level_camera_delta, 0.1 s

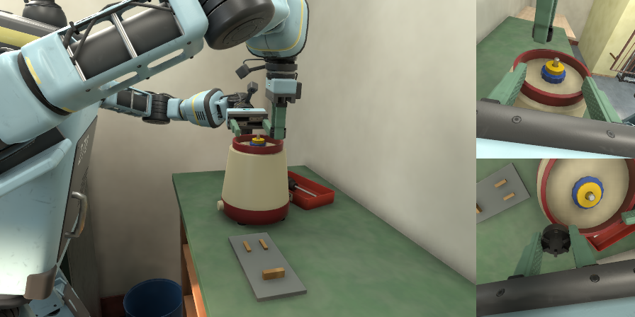R 95 171 755, 1 100 0, -7 1 100, 35. L 47 194 851, 18 15 -97, -98 0 -18, 75. Base. Camera 399, 1 30 95, 100 -3 0

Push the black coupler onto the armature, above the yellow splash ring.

R465484533500491501491 L500509500503500500501 B500500500
